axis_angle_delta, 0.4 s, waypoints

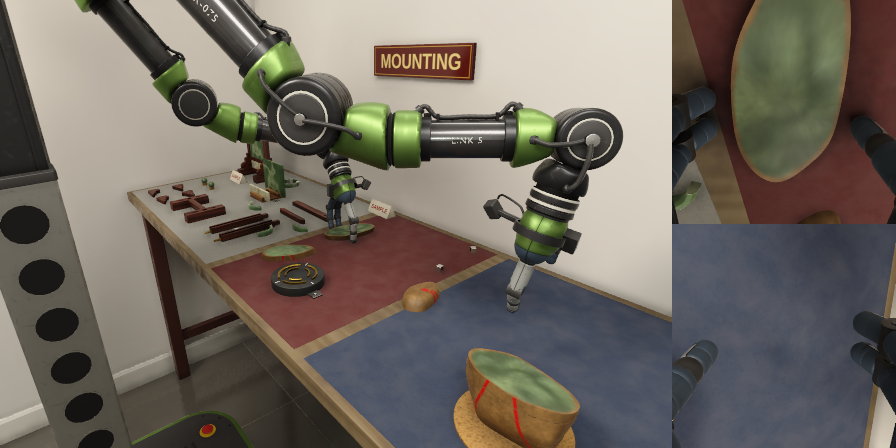R 492 -613 133, 39 27 -88, 89 14 44, 92, tips 0 -55 145, 12 54 147, -12 54 147. L 553 -49 16, 0 1 -100, -19 -98 -1, 92, tips 0 55 145, 12 -54 147, -12 -54 147. Base. Camera -94 -930 480, 53 76 -38, 81 -59 -4

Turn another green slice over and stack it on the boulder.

right position: -0.1 0.0 0.0; gripper: 9.2; thumb: 0.0 -0.1 0.0; index: 0.0 0.1 0.0; middle: 0.0 0.0 0.0
left position: -0.1 0.0 -0.1; rotation: -0.60 -0.71 0.37 0.1; gripper: 8.8; thumb: 0.0 -0.4 0.0; index: 0.0 0.3 0.0; middle: 0.0 0.4 0.0
base: 0.0 0.0 0.0
